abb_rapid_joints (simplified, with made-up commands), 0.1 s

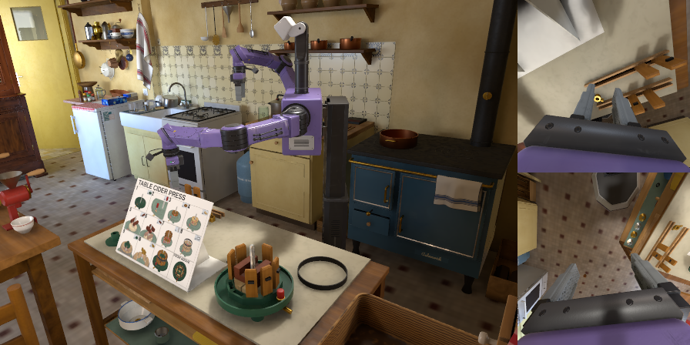R joints 152 54 64 115 -5 -124 100, 371 -206 486, 0 0 -100, 0 100 0, 94. L joints 89 52 86 82 -57 -105 -92, 571 312 214, -2 1 -100, 41 -91 -1, 34. Torso joints 809. Base. Camera -3 1705 794, 14 -93 -35, -99 -14 -4
T_ROB_R: MoveAbsJ [152.2,54.1,63.7,115.1,-5.0,-124.4,99.7], v10, fine, tool0;
T_ROB_R: g_MoveTo 94.0;
T_ROB_L: MoveAbsJ [89.1,51.6,86.1,82.2,-56.8,-104.6,-92.1], v10, fine, tool0;
T_ROB_L: g_MoveTo 33.7;
Set_torso [808.8];
Set_base [0.0,0.0,0.0];

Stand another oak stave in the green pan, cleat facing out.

T_ROB_R: MoveAbsJ [152.1,54.2,63.7,115.2,-5.0,-124.3,99.7], v10, fine, tool0;
T_ROB_L: MoveAbsJ [82.4,36.1,91.8,67.0,-62.7,-102.9,-127.5], v800, fine, tool0;
